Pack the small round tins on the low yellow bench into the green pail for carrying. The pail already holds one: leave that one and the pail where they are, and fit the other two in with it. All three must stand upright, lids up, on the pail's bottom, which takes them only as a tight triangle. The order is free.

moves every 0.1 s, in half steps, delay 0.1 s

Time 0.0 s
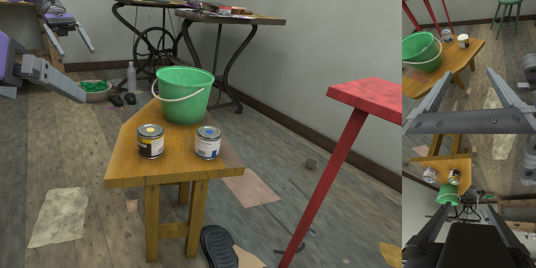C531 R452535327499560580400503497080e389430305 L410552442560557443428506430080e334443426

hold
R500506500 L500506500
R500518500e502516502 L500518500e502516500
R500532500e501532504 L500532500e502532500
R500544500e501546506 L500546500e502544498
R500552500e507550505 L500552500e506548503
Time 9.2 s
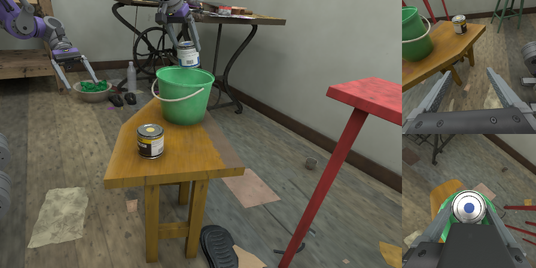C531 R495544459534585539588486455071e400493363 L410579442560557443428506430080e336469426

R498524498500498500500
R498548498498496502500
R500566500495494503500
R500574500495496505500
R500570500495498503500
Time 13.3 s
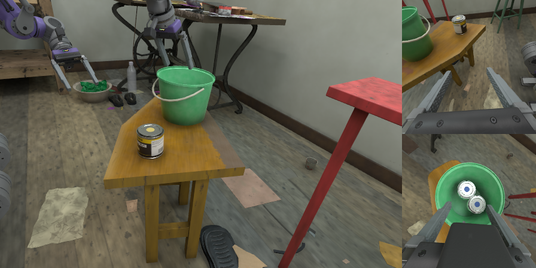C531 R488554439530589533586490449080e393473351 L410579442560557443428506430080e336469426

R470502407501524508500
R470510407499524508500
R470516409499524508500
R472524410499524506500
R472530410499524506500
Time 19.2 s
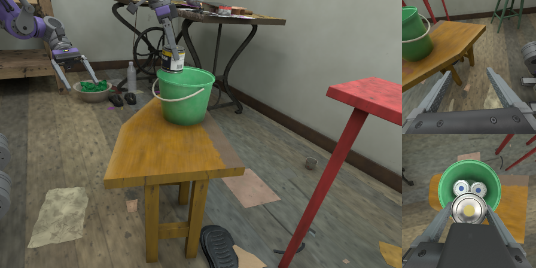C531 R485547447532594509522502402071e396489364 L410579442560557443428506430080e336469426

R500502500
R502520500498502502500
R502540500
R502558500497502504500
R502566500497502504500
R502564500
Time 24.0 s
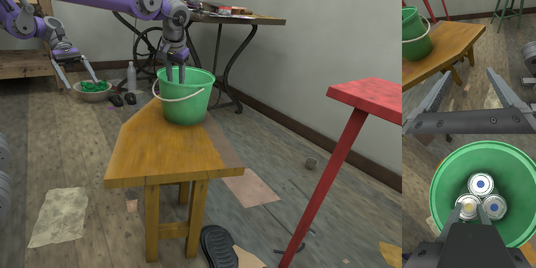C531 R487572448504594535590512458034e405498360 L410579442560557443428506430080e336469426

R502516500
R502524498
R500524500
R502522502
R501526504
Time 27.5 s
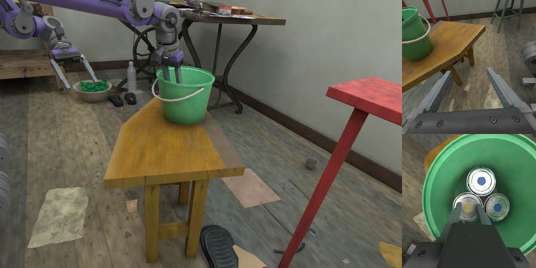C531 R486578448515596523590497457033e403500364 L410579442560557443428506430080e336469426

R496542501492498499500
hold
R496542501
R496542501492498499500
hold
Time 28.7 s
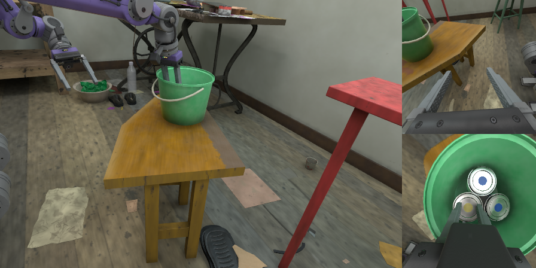C531 R486578448516596522590495457033e402500364 L410579442560557443428506430080e336469426

R498542500
hold
hold
hold
R498542500492500499500
hold
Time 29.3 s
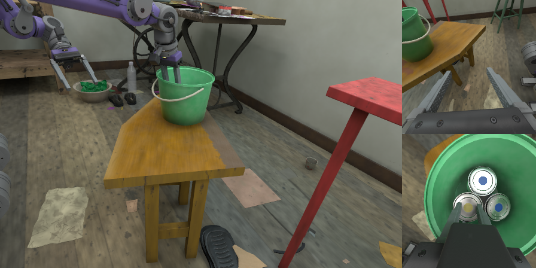C531 R485578448516596522590495457033e402500364 L410579442560557443428506430080e336469426

R498542500492498497500
R498542498492498497500
R498542498
hold
hold
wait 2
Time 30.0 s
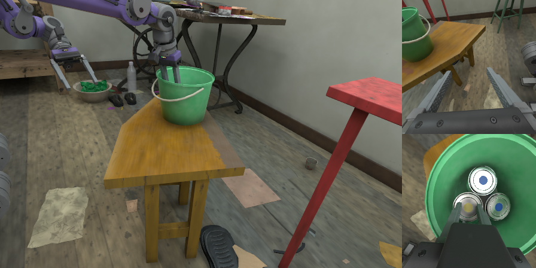C531 R485578448517596521590493457033e402499364 L410579442560557443428506430080e336469426

hold
R498542498492500499500
hold
R498542498494498497500
hold
hold
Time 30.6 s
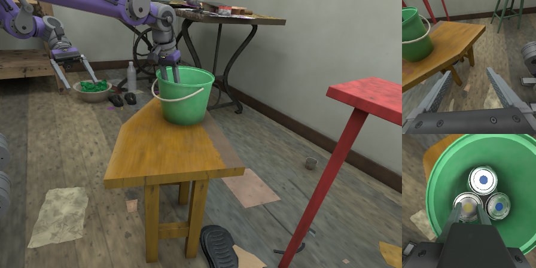C531 R485578448518596520590492457033e401498364 L410579442560557443428506430080e336469426

hold
hold
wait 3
R500542498494500501500
R500542498495500503500
R500542498495500505500
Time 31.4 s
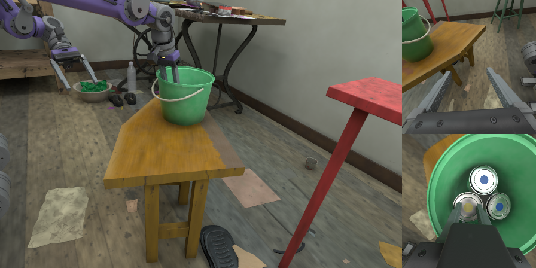C531 R484579448518596520590492457033e402498364 L410579442560557443428506430080e336469426

R502542498495500505500
R502542498495500505500
R502542498497500506500
R502542498497500506500
R502542498497500506500
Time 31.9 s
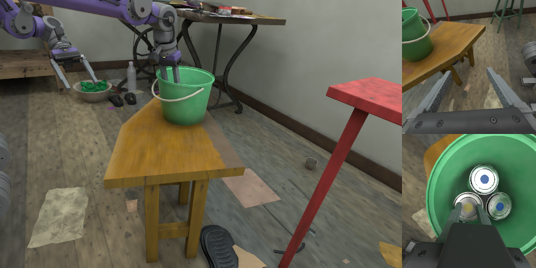C531 R484579448515597519590495457033e402501365 L410579442560557443428506430080e336469426

hold
hold
hold
hold
hold
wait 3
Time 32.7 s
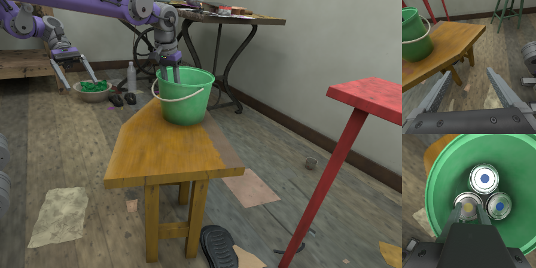C531 R484579448514597518590495458033e403502365 L410579442560557443428506430080e336469426

hold
R502542502
hold
hold
R502544502
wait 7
R503544505
hold
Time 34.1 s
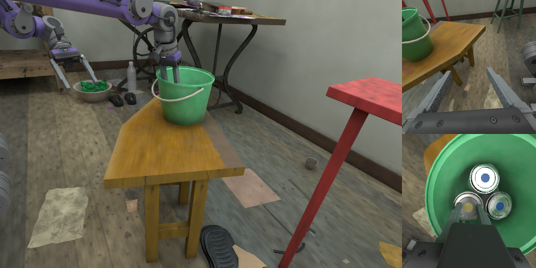C531 R484579448514597518590495458033e403502365 L410579442560557443428506430080e336469426

hold
hold
hold
hold
hold
hold
R503544505
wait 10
R503544505502500502500
hold
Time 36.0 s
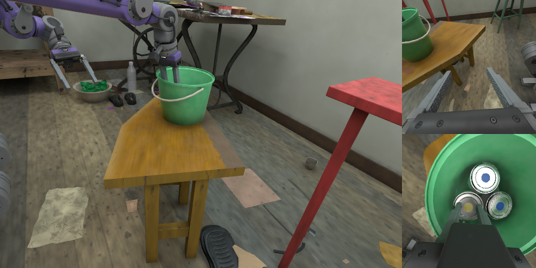C531 R484579448514597518590495458033e402502365 L410579442560557443428506430080e336469426

hold
R503546505
hold
hold
hold
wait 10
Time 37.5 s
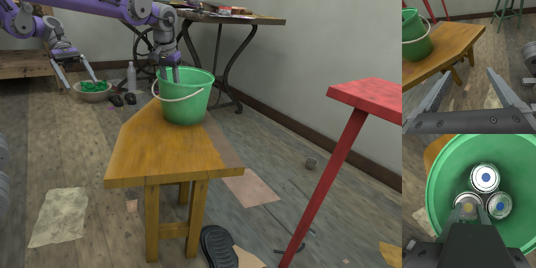C531 R484579447514597518590494458033e402501365 L409579442560557443428506430080e336469426

hold
hold
hold
hold
R505546507502500502500
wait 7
R503546505502500502500
hold
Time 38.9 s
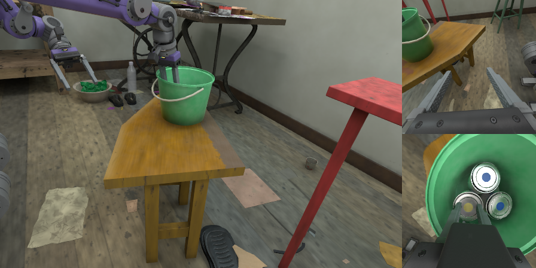C531 R484579447515597518590494458034e402500365 L409579442560557443428506430080e336469426

R503546507502500502500
hold
R503546507502500502500
hold
hold
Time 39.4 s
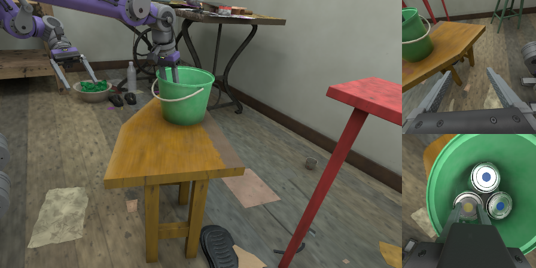C531 R484579447516597518590493458034e402499365 L409579442560557443428506430080e336469426

R503546505500500502500
hold
hold
hold
hold
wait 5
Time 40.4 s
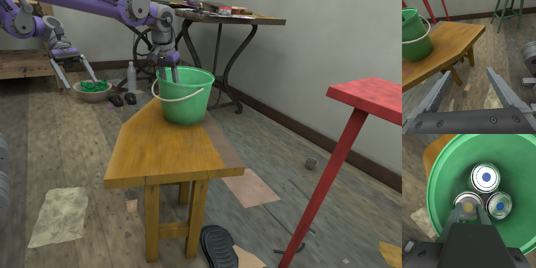C531 R484579447516597518590493458034e402499365 L409579442560557443428506430080e336469426

hold
hold
hold
hold
hold
hold
hold
hold
hold
hold
hold
hold
hold
hold
R503546507
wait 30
R503546505
hold
hold
hold
hold
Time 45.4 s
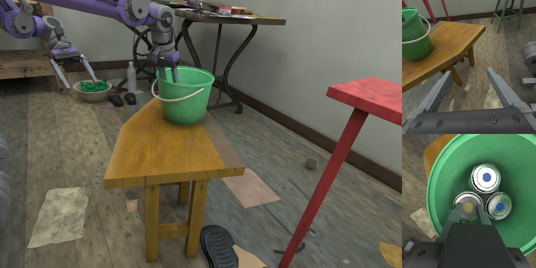C531 R484579448516597518590493458034e402499365 L409579442560557443428506430080e336469426

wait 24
R503546507
hold
hold
hold
hold
hold
hold
hold
hold
hold
hold
hold
hold
hold
hold
hold
hold
hold
hold
hold
hold
hold
hold
hold
R503546505
hold
hold
hold
R503548505
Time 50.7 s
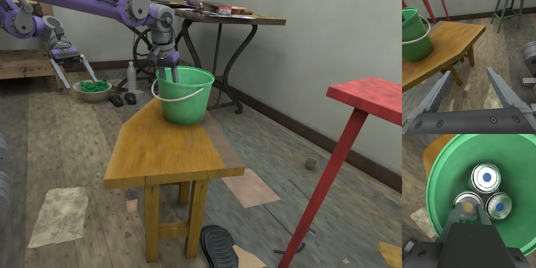C531 R484580448516597518590493458034e402499365 L409579442560557443428506430080e336469426

hold
hold
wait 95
R505548505
hold
hold
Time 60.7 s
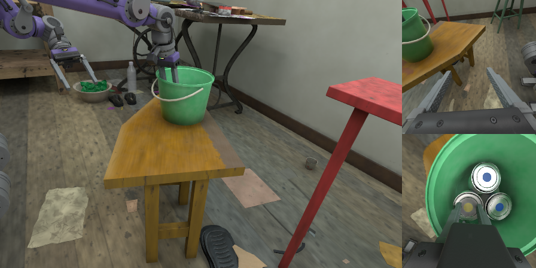C531 R484580447516597518590493458034e402499365 L409579442560557443428506430080e336469426

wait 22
R507548505
hold
hold
R509548506
hold
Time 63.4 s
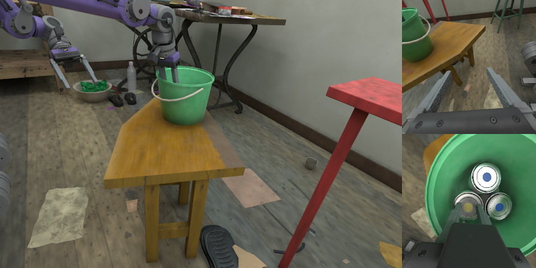C531 R484580447516597518590493458034e402500365 L409579442560557443428506430080e336469426

hold
R511548506
hold
hold
hold
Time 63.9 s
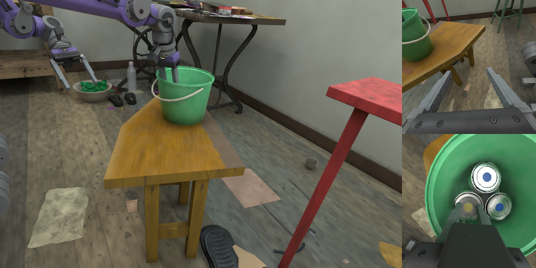C531 R484580448515597518590494458034e402501365 L409579442560557443428506430080e336469426

hold
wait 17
R511546506504500501500
R511546506506500501500
R511546506506500503500
R513546506506500503500
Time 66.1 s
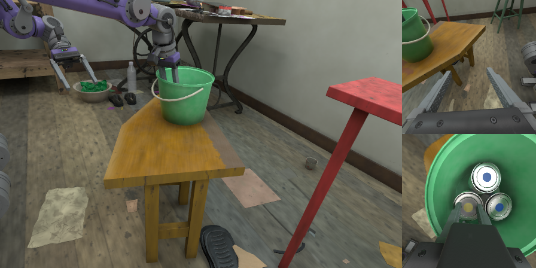C531 R484580447515597520591495458034e402499364 L409579442560557443428506430080e336469426

R513546506506500503500
R515546507508500503500
R515546507507500505500
R515546509507500505500
hold
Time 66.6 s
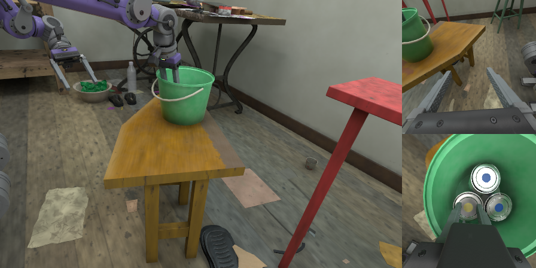C531 R484580447513596524591498458033e403498363 L409579442560557443428506430080e336469426

hold
R513546508
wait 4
R511546508502500502500
R509546508500500502500
R507546507498500500500
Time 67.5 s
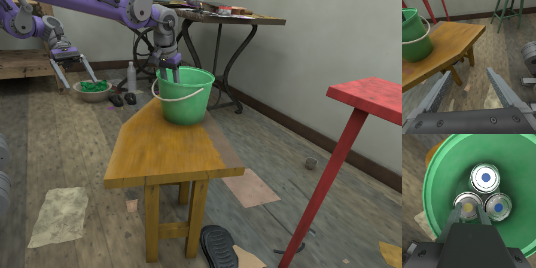C531 R484580447514596523590497457033e402498363 L409579442560557443428506430080e336469426

R507546507498500500500
R505546507498498502500
R505546507496498499500
R503546507496500499500
R501546506496500499500
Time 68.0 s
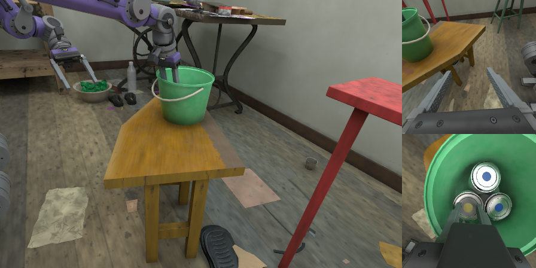C531 R484580447516597519590494458033e402499364 L409579442560557443428506430080e336469426

R499548506494500497500
R497548506494500497500
hold
hold
hold
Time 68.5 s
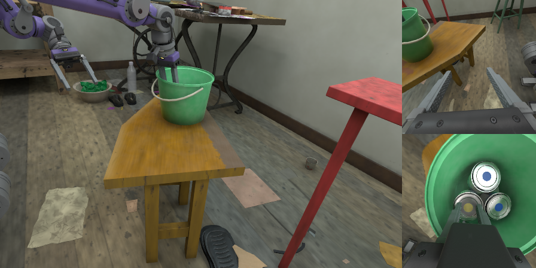C531 R484580447517597518590492457033e401499365 L410579442560557443428506430080e336469426

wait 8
R499530504
R500510502498500500500
R498486502500500500500
R498460500502500500500
R500428498
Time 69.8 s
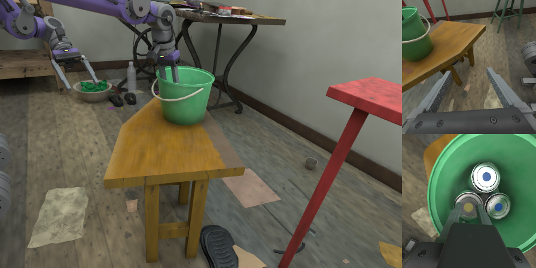C531 R483576447516597518590493457034e401497364 L410579442560557443428506430080e336469426

R500412498500500498540
R493408493503500496540
R486408485505500495540
R476418475508500489540
R467434468513500486530
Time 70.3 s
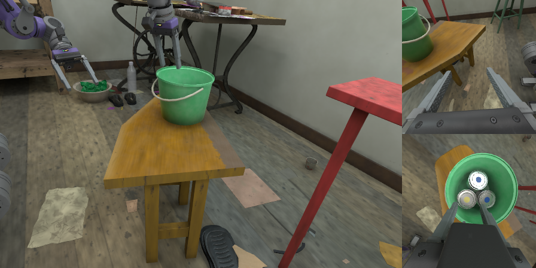C531 R481551444520595522590491457065e395480358 L410579442560557443428506430080e336469426

R469452470510500488500
R480468478508500491500
R492484490
hold
R500500500
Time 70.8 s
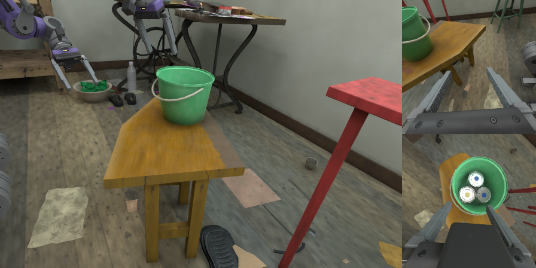C531 R476543439527592528589487456080e387466349 L410579442560557443428506430080e336469426

hold
hold
hold
hold
hold
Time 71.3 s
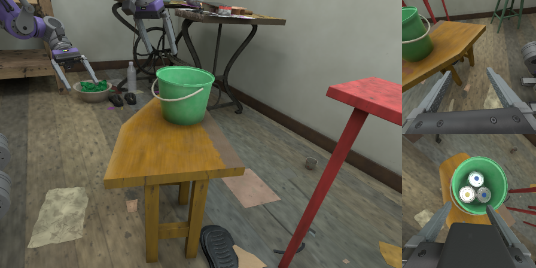C531 R476543439527592527589487456080e387466349 L410579442560557443428506430080e336469426

hold
hold
hold
hold
hold
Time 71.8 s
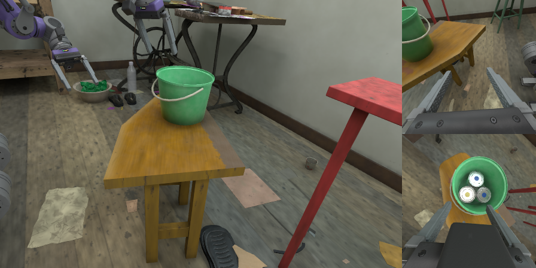C531 R476543439527592527589487456080e387466349 L410579442560557443428506430080e336469426

done
